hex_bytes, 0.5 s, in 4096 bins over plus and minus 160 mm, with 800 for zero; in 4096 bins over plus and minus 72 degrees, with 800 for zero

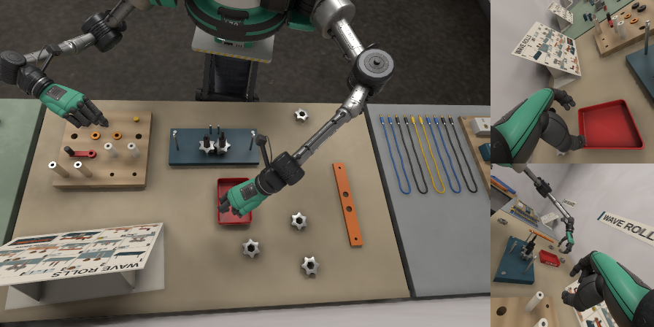R -336 706 416, 45 86 -23, 77 -51 -39, 19, tips 15 23 124, 15 71 126, 6 43 74, -10 40 66, -22 39 60. L 54 796 228, 0 100 1, 92 0 40, 60, tips 15 -9 124, 24 -84 125, 6 -84 125, -10 -40 66, -22 -40 59. Base. Camera 924, 9 91 40, 100 -9 0

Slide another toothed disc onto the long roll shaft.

800800800800800800CDB8008008008008008008008008008008008008008008003517DEA2D7F97F74785F8800800800800800800800800800800800800800800800800800800
